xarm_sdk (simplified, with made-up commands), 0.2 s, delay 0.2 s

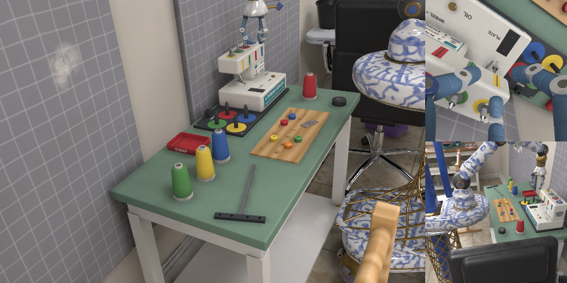R 599 72 1027, 1 0 -100, -3 100 0, 38, tips 0 -27 146, 23 14 146, -23 13 146. Base. Camera -97 1457 1470, 49 -71 -50, -85 -52 -10
arm.set_servo_cartesian([598.8, 72.0, 1027.0, 179.9, 0.5, -178.1])
arm.set_gripper_position(228)
arm.move_thumb(0.0, -27.4, 146.0)
arm.move_index(23.3, 13.7, 146.4)
arm.move_middle(-23.2, 13.4, 146.5)
base.move(0.0, 0.0, 0.0)

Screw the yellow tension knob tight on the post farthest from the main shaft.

arm.set_servo_cartesian([555.8, 133.2, 1002.7, 180.0, 0.3, -161.4])
arm.set_gripper_position(229)
arm.move_thumb(0.0, -27.7, 146.0)
arm.move_index(23.4, 13.9, 146.3)
arm.move_middle(-23.3, 13.3, 146.4)
base.move(0.1, 0.1, 0.0)
